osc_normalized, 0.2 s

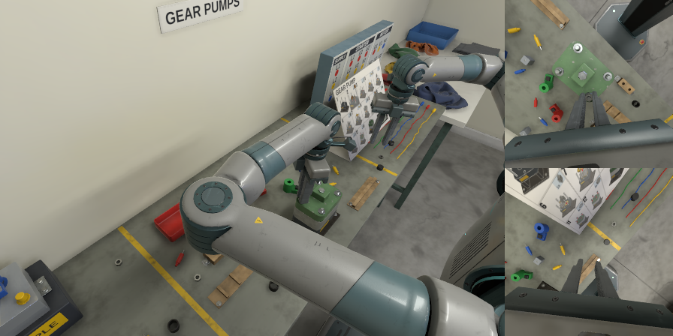R 438 -383 172, 0 0 -100, -87 -50 0, 30. L 496 3 153, 0 0 -100, -77 64 0, 16. Base. Camera 271 525 777, 45 -56 -69, -76 -65 4

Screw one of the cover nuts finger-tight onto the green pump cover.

[0.000, 0.000, 0.000, 0.000, 0.000, 0.000, 0.54, 0.000, 0.000, 0.000, 0.001, 0.001, -0.661, 1.00, 0.000, 0.000, 0.000]
